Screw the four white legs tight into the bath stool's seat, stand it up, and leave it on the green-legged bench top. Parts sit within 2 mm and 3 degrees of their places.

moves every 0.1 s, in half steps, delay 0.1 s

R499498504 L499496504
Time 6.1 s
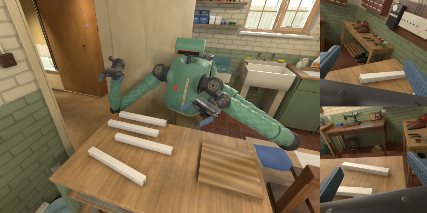C532 R425597471493518402400496507110e403704562 L535600388418507443442492581110e690655416

R499496504
R499490502e504496499 L501490502e493500498
R501482502e504490499 L501482502e495492497
R501474504e504482499 L501474504e495482497
R501470504e504476501 L499468504e493478496
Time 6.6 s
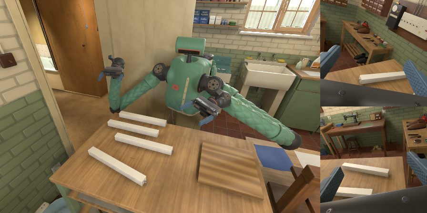C532 R425595471493518402400496507110e403702561 L535598388418507443442492581110e690654416

R499462504e504468501 L499460504e493470496
R499456504e504462499 L501454504e493464496
R499450504e501458496 L501450504e492462494
R499442502e496450493 L501442502e489458491
R499446502e498452494 L499444502e489460493
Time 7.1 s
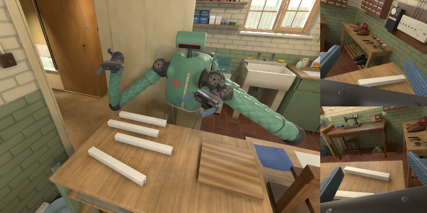C532 R425584471493518402400496507110e403692561 L535587388418507443442492581110e690644416

R499452504e501458498 L499452504e492464494
R499454504e504460499 L499452504e493464496
R499456504e504462501 L501454504e493464498
R501454504e504462501 L501454504e493464498
R501452504e504460501 L501452504e493462496
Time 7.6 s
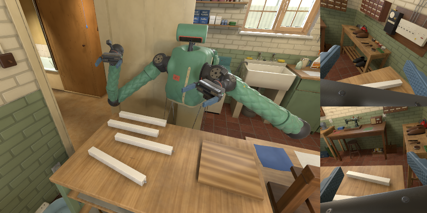C532 R425572471493518402400496507110e402680561 L535575388418507443442492581110e689632415

R499452504e504460499 L499452504e493462496
R499452504e504460499 L499452504e492462494
R499452502e501458498 L499450502e492462494
R499454502e502460499 L501452502e493464496
R499456504e504462501 L501456504e493466496
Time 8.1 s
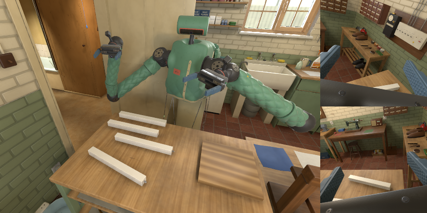C532 R425560471493518402400496507110e402667560 L534563388418507443442492581110e689620415

R499456504e506464500 L499456504e493466498
R499452504e504460499 L499452504e493462496
R499454504e504462499 L501454504e493464496
R499454504e501460498 L501452504e490466495
R501454504e501460498 L499452504e490466495
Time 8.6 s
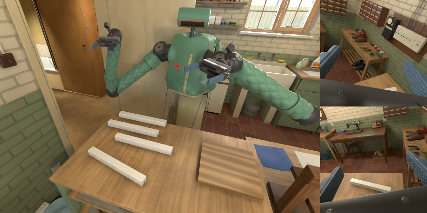C532 R425548471493518402400496507110e402656561 L535551388418507443442492581110e690609416

R499456504e504462499 L499454504e490466495
R499456504e506464500 L501456504e493466496
R499456504e504462501 L501454504e493464496
R501456504e504462501 L499454504e493464496
R499454504e504460499 L499454504e491464497
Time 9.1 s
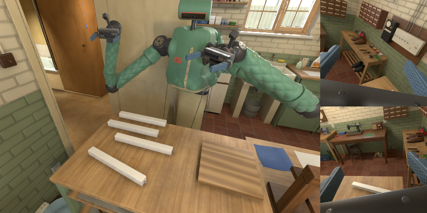C532 R425537471493518402400496507110e402645561 L535540388418507443442492581110e690598416

R499452504e504460499 L499454504e491464497
R499450504e503458497 L501450504e490462495
R499448504e501456498 L501448504e490460495
R499454504e504460499 L501452504e492462494
R499454504e504462499 L499454504e490466495
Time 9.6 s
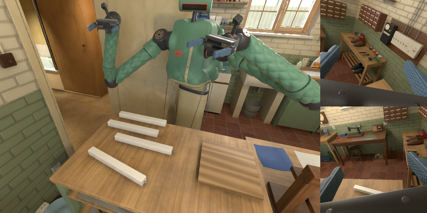C532 R425526471493518402400496507110e402633561 L535529388418507443442492581110e690586416

R499454504e506462498 L499454504e490466495
R499452504e504458499 L499450504e490462495
R499452504e504458499 L501450504e492462494
R499452504e504460499 L501452504e490464495
R499458504e506464500 L501458504e493466496
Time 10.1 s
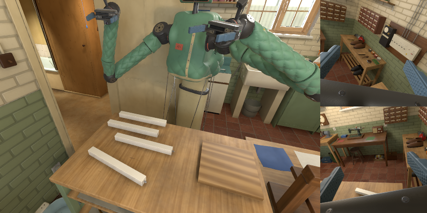C532 R425514471493518402400496507110e402621561 L535517388418507443442492581110e690574416

R499462504e509468503 L499460504e493468498
R499470504e510476505 L499468504e494474500
R499476504e507482502 L499476504e491484497
R499484504e503490497 L501484504
hold
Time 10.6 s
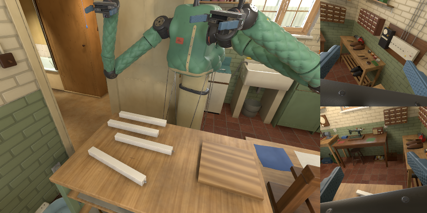C532 R425507471493518402400496507110e403613562 L535509388418507443442492581110e690564416

hold
L499496504
hold
hold
B500500501
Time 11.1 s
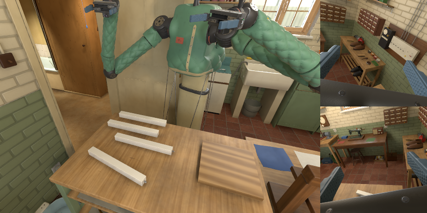C532 R425506471493518402400496507110e403612562 L534509388418507443442492581110e690564416

B502503511
B504508528
R504496499 B506513544
B508515552
B508515553
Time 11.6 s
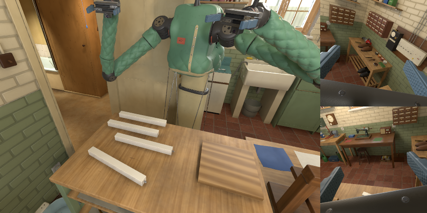C532 R436506455502518402400496497110e406612547 L552508383424507435435492576110e702564423

B506512542
B504508527
hold
hold
hold
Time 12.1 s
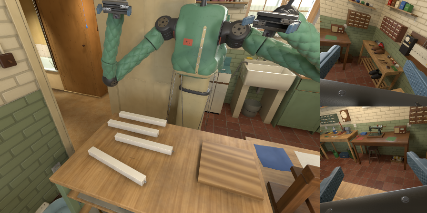C532 R452506437512518402401496487110e412613523 L575509377431507428428491569110e721564434

hold
hold
hold
hold
hold
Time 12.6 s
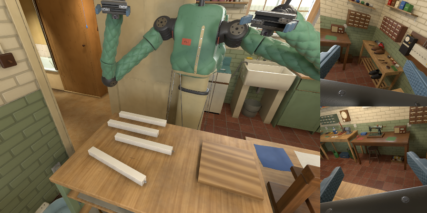C532 R451506437512518402401496487110e412612522 L575509377431507428428492569110e722564436

hold
hold
R500500504502496502460 L504498498504500498460
R512500503506490503460 L517504488510498495460
R524502502511484505460 L536518474517498490460
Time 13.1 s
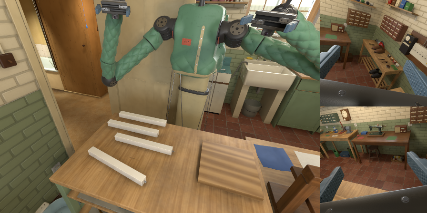C532 R451506437513519403401495485110e412612523 L575509376431509428428491568102e722563435

R534508500515476507460 L550536463525498485460
R544518499519466510460 L564560455529496485460e549420549
R552526501524460514460 L570578455529496485460e555402563
R550532501520464514460 L559576466523498488462e544384560
R546536501516470514474 L548566477517498488500e531378549
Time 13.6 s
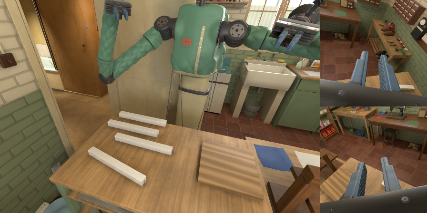C532 R463511436535536414409491459016e408606520 L589523365435533431424485564009e736540449

R542538502513474513500 L541560486515498490500e516410535
R550546499516470514500 L545568487515498492500e507436527
R568566495518464518500 L555592486519498490500
R584584495519458524500e524512475 L563610487521498488500
R590596497517456526500 L566622493523496488500
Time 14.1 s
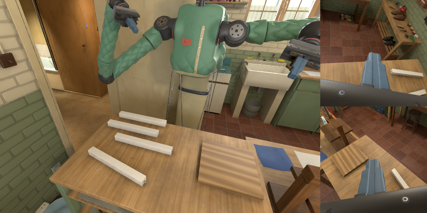C532 R475523435549551430423487437000e409605517 L599541360439546436422482561000e741510462

R588598497515458525500e505502493 L561624504523496490500
R580598496513460525500e490490503 L555620510521498490500
R572598499509462525500e501498494 L550620519521498488500
R570598497506464523500e522514480 L549618525521498488500
R572600497504466524500e533522470 L549622531521498490500
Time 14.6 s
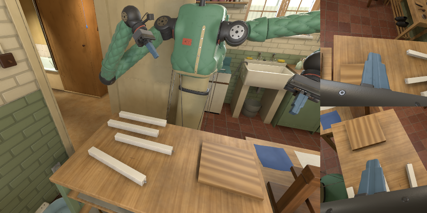C532 R500552433556573460459482411000e411605514 L617577360447565446419478554000e740499465

R574600494504466524500e533518468 L550620535521498490500
R574598492502466524500e507488473 L546620541521496488500
R572602493500464524500e503482474 L543620548521496488500
R566600495498466524500 L538616554521498490500
R568602495497466524500 L534616561523498490500
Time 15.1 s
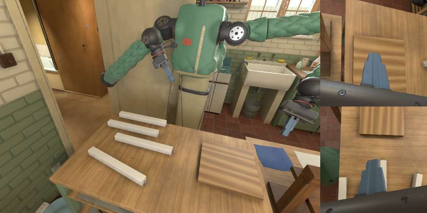C532 R520579430548585479493479402000e415606508 L629609370454579459415476548000e739500462

R568600493495466525500 L533614565525498489500
R565600491494466523500 L529612567525496487500
R567602491492464523500e548518461 L528614572527496487500
R565604491491462525500e548516461 L522614572527498487500
R561600490489462525500e544510461 L516600561527498487500
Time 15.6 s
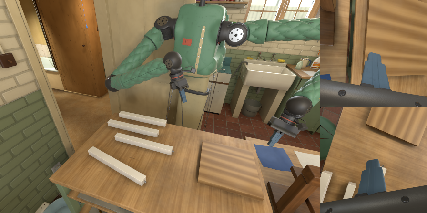C532 R538606427534593487529477407000e425610499 L637640386463590477412474540000e739511457

R561602490486460524500e544508461 L511588551527496487500
R559604490482458524500e542506461 L506566536523496492500
R557604490478454524500e540504464 L502546522516498494500
R551596489476454523500 L499524510508500495500
R545594489476454523500
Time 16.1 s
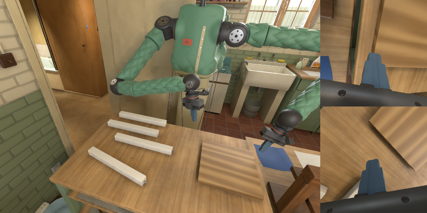C532 R554634424517597483567476430000e435612491 L640659395471595495409474533000e740530455

R535584490474456519500
R529576493474456517500
R517562494475460513500
R512550495477466510500e502500498
R506536497483474506500
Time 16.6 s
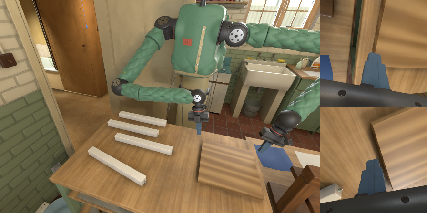C532 R562655421512594467591477466000e438611486 L639660396472596495409475533000e740532455

R504526500488482503500
R500514502492490501500
hold
R500498504500500500500
R500498502
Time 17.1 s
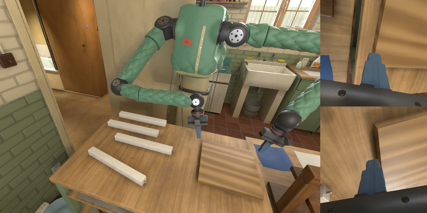C532 R562660420514591461595477479000e437611487 L639660396472596495409475533000e740532455

hold
hold
R498496504
R499494506 L501494506
hold
hold
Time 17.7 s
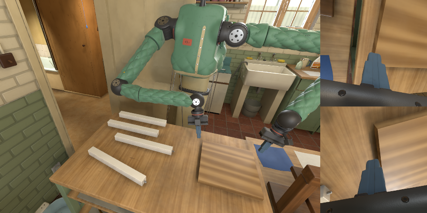C532 R562660420513591461595477478000e437611487 L640660396472596495409475533000e740532455

hold
R500506502 L498506502
R502516502 L498516502
R504534502 L498532502
R506544499 L498544502
R506546499 L498548502
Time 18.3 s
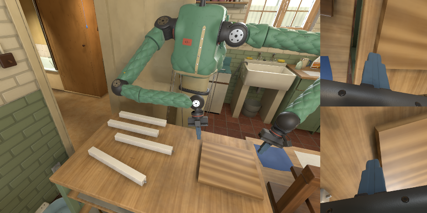C532 R563664420513591462595477478000e438612487 L639663396471596495409475533000e740536455

R506538499 L498540502
R506530499 L494528505
R506518501 L492516505
R508506501 L491506507
R510500499 L491500507
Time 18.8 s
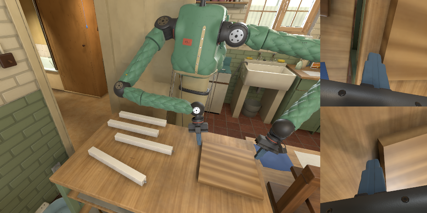C532 R565673419513591462595477478000e441616489 L638673396471596495409474533000e739546456

R512496497 L489496507
R510496499 L486496505
R508496499
hold
hold
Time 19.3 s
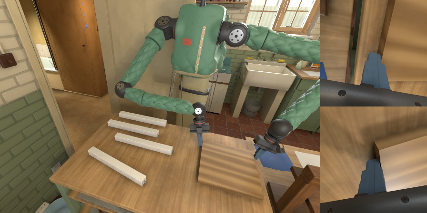C532 R566674419512592462595478478000e443616487 L637674396473596495409476533000e739548456

R510488499e512506497 L484488506
R510478499 L485478508
R510456501 L483456508
R508434503 L481434510
R501412508 L473412515
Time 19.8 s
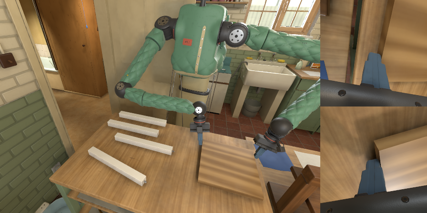C532 R566672419511592463595479477000e443616487 L637672396474596495408477533000e739545456

R493400513 L466400522
R486394516e478466486 L458394524
R484394520e477466490 L455392527
R478394520e473464491 L451392529
R476394521e471460491 L449392529
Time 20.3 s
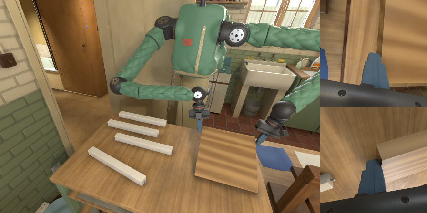C532 R561647422511592462595479477000e436606484 L632647400475597494408478532000e740527455

R474396523499498494500e471460493 L447396532503500506500
R474398523503498494500e473458493 L447398532507500505500
R476406523509498491500e472464497 L447406532513502505500
R478418522513498489500 L451416529516502502500
R480432520517498488500 L453432529520500502500
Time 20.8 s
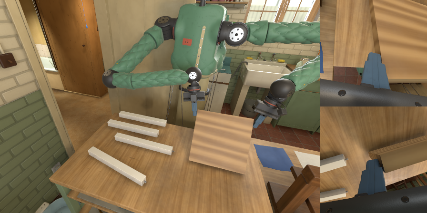C532 R551623427512593467595479477000e427595483 L623623405476597498408478531000e739516456

R484444518519498488500 L455446527524500500500
R485458514519498486500 L458460524526500499500
R489472511517498486500 L462474522522500502500
R495482509513498489500 L468484519517500504500
R503488508507498491500 L475490515513500505500
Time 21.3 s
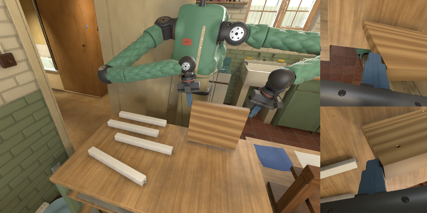C532 R544612432518597485594478473000e420589485 L615611410482597517406478526000e738536453

hold
R512492503499500492500
hold
hold
R509500491 L482500500
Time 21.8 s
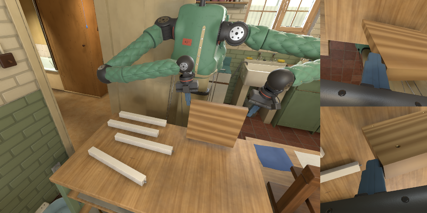C532 R543611432519598489594479472000e420589485 L614611411482596521406477526000e737542452

R506506479 L479506488
R500512460 L473512469
R494512440 L467514449
R486512419 L460514428
R483510409e516502484 L457512416
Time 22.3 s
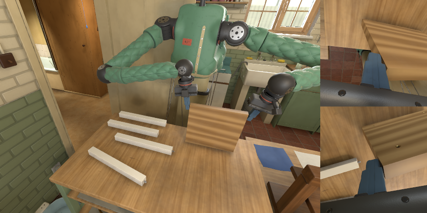C532 R540615425519598489594479472000e420589485 L612614403482596521406477525000e733556449

R480518402e520506482 L452518408e426610449
R480528400e524508479 L452526408
R480538402494500497500e526508479 L453536412497500506500
R480546404490500497500e528512481 L453546414493500507500
R481556411486500499500e529518485 L454556420489500509500
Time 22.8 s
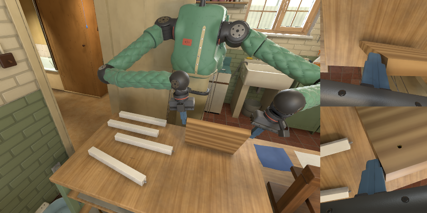C532 R533621400520597489593478472000e423588482 L604621378482596522406477525000e718579438

R486566419480498500500 L456566426485500512500
R491578433476498502500 L464578439481500512500
R496586444474498503500 L469588451477500512500
R500594458476498502500 L472596467477500512500
R503598470476498502500 L475600476479500512500
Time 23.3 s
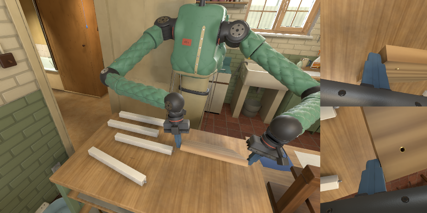C532 R526641379516596475594478475000e426592481 L597640358478597508407477529000e707591435

R506600479480498500500e532556515 L478602486483500512500
R509598485486498499500e534556515 L481598492487502509500
R511582491490498497500 L484582498493502507500
R512564495494498497500 L484566502497502506500
R512542499 L484542504
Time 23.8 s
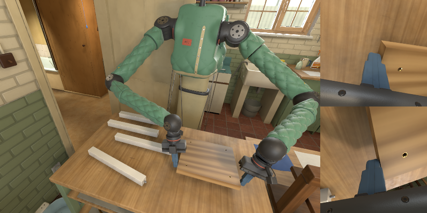C532 R524666373512592463595479478000e431604486 L596666352474596495408477531000e704601439

R514524501 L484524506
R514510501 L486510505
R512506501 L489504507
R506500503 L494498505
R499498506 L502498502
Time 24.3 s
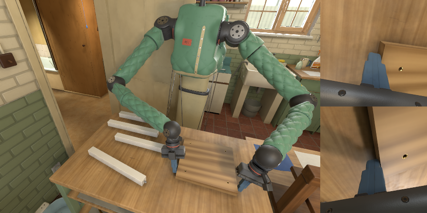C532 R524674373512592462595479478000e433606487 L595674351474596494408477532000e702604440

R493498509 L508498499
R485498508 L514496499
R488498505 L510494499
hold
L500496502
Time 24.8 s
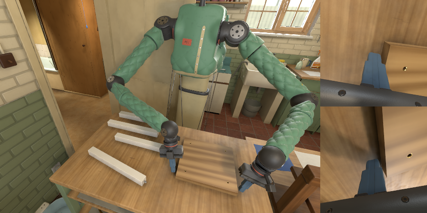C532 R522674374513591462595477479000e431606488 L598674351472596495409475532000e704603441

hold
hold
hold
R496486504 L502486502
R492472505 L506470501500500500540
R487452507500502500500 L510446501502496500540
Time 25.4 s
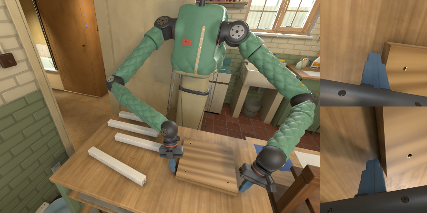C532 R522674374514591462595477479000e430606489 L598674351472596495409475532000e704603441

R481440512502506500540 L511430509504492498540
R471436527510520499540 L488432539511476493540
R466444544516534498540e488492505 L457448575519462490526e477518490
R458460565522544498540e488504517 L434464597523458490500e463538494
R456470581524550496525 L423474609521462492500
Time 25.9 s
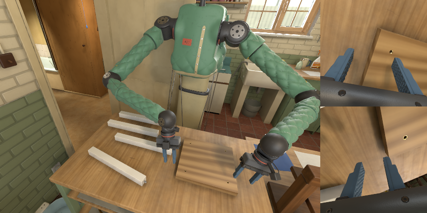C532 R516661379509593465591478466042e424601490 L596660357476597498404476516066e707599440

R453474593523550494500 L419478611520468496500
R452476603523550492500 L419480611520470496500
R449476614523550490500 L419480611518470498500
R449474614521550488500 L419482611518472498500
R450476616521550486500e460514585 L419482611518474500500e441562508
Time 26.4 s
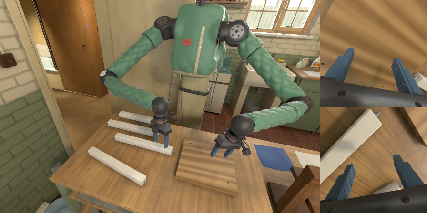C532 R504654403504598482565484426067e415603504 L575654385479597508404481482066e698609441

R450478616518550484500e461514592 L417480611516474500500e435566511
R453482611518550482500 L417482611516474500500e433564513
R458486601516550482500 L419482607516474500500e431560513
R463496592514550480500 L417484609516474502500e428564520
R470506579512550479500 L417484609515474505500e424566526
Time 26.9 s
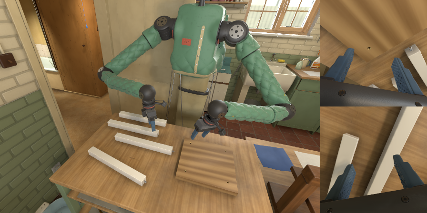C532 R492648431513599494524491403067e404606530 L554650414476596517411485457066e684624445

R479518565510550477500 L415484611517472504500e421568532
R487526548508546479500 L415486611517472504500e418566539
R495534531506540481500 L415488609517472506500e417566549
R501534514503530486500 L416492605515470509500e422564558
R507530505501522490500 L414498605517468510500e421564572
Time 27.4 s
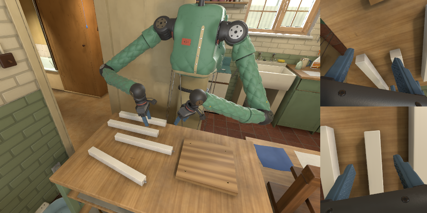C532 R487654445529595493481498402067e400608553 L532647442467592523425490434066e665641455

R504520502499512494500 L416502603519464512500e426562586
R504512502500506498500 L416514599520460514500e437562607
L424528586520458516500e454554619
L440538562518460516500
R504496500 L460542538514466515500
